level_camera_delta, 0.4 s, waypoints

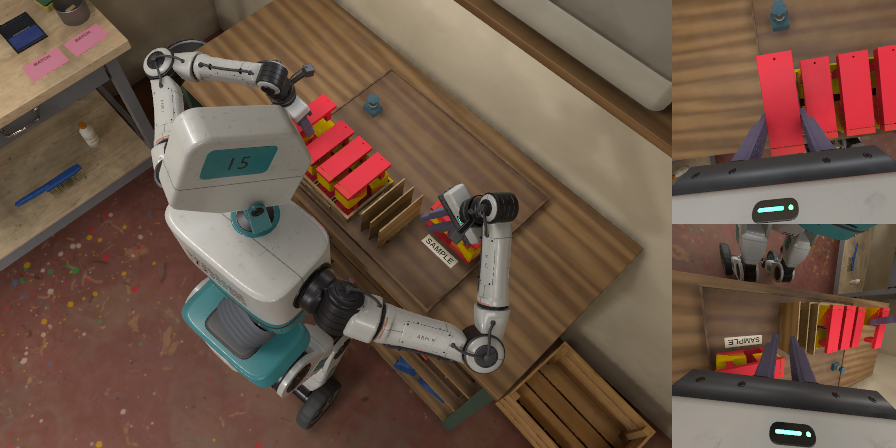R 207 1257 615, -41 86 30, -50 -48 72, 20. L -115 1298 936, 19 96 18, 67 0 -75, 55. Base. Camera 1458, -1 90 44, 100 2 0

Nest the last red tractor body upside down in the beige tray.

R500500500 L500524500500500500490 B500500500
